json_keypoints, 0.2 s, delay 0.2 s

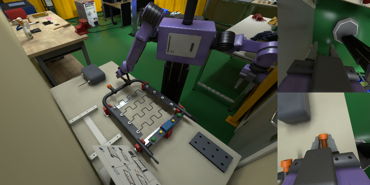R 248 -429 85, -33 -55 -77, -86 51 0, 28. L 341 350 251, 0 0 -100, -50 -87 0, 40. Base. Camera 979 -17 750, -65 -22 -73, -31 95 -2
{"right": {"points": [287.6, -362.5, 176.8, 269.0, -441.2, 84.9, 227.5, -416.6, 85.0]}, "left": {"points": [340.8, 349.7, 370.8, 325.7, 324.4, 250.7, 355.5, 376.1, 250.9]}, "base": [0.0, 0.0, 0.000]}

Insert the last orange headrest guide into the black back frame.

{"right": {"points": [292.2, -355.1, 177.8, 261.5, -426.4, 85.7, 244.2, -416.2, 85.8]}, "left": {"points": [340.6, 350.1, 370.7, 325.6, 324.7, 250.6, 355.4, 376.4, 250.8]}, "base": [0.1, 0.0, 0.001]}
